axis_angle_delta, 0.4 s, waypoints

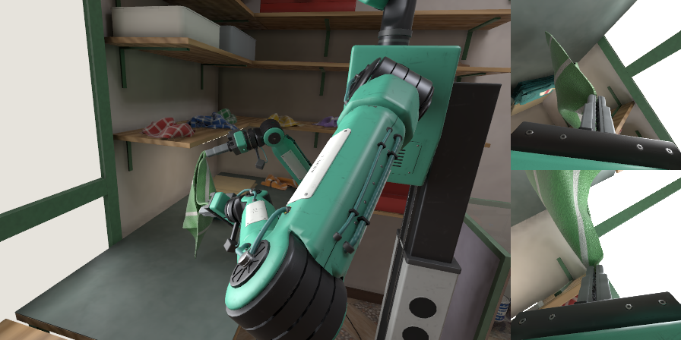R 540 28 1178, 87 35 -35, -20 90 39, 3. L 486 164 1041, 86 -38 -35, 51 55 66, 3. Base. Camera 141 830 1387, 28 -92 -28, -95 -30 5

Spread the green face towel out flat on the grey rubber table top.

right position: 0.0 -0.1 0.0; rotation: 0.95 0.30 -0.07 1.4; gripper: 0.3
left position: 0.1 0.1 0.1; rotation: 0.69 -0.42 0.58 0.5; gripper: 0.3
base: 0.0 0.0 0.0
